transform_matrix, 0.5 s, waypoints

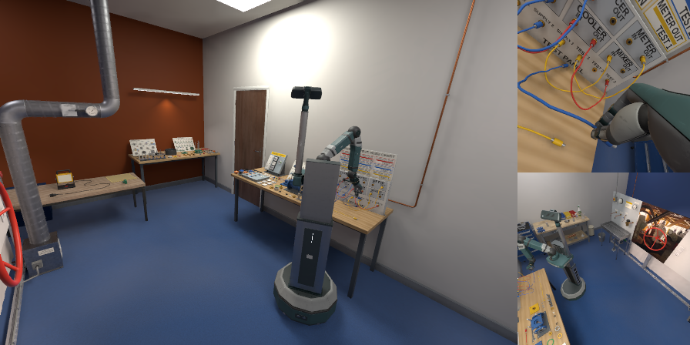R 296 -337 1007, -12 -7 -99, 70 -72 -3, 0, tips 15 39 125, 16 54 126, 7 44 67. Base. Camera -1689 20 1711, 92 27 -28, 29 -95 5
matrix: 0.707 0.698 -0.117 0.296 0.695 -0.716 -0.067 -0.337 -0.130 -0.034 -0.991 1.007; gripper: 0.000; thumb: 0.015 0.039 0.125; index: 0.016 0.054 0.126; middle: 0.007 0.044 0.067
base: 0.000 0.000 0.000

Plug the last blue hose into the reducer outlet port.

matrix: 0.645 0.759 -0.092 0.359 0.759 -0.650 -0.045 -0.320 -0.093 -0.041 -0.995 1.107; thumb: 0.016 0.050 0.122; index: 0.018 0.044 0.123; middle: 0.007 0.044 0.069
